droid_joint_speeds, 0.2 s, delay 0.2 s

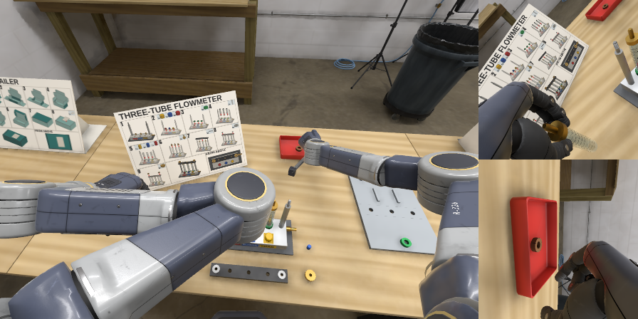R joints 30 75 -117 56 20 -40 39, 708 -304 76, 29 -64 -71, 91 42 0, 23, tips 16 20 124, 15 73 125, 6 44 74, -10 40 66, -21 38 59. L joints -43 78 92 135 -41 -109 -102, 370 235 234, 3 -1 -100, -94 34 -3, 13, tips 15 -31 124, 24 -58 125, 6 -58 125, -10 -43 56, -22 -42 51. Torso joints 640. Base. Head 0 49. Camera 119 -1 698, 66 0 -76, 0 -100 0

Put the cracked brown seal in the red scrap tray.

[-0.05, -0.02, 0.00, -0.10, 0.05, 0.05, -0.04, 0.76, 0.000, 0.000, 0.000, 0.000, 0.000, 0.000, 0.000, 0.000, 0.000, 0.000, 0.000, 0.000, 0.000, 0.000, 0.000, -0.01, 0.00, 0.00, -0.06, 0.00, 0.05, 0.04, 1.00, 0.000, 0.000, 0.000, 0.000, 0.000, 0.000, 0.000, 0.000, 0.000, 0.000, 0.000, 0.000, 0.000, 0.000, 0.000, 0.000, -0.153, 0.007, -0.19, 0.00, 0.00]
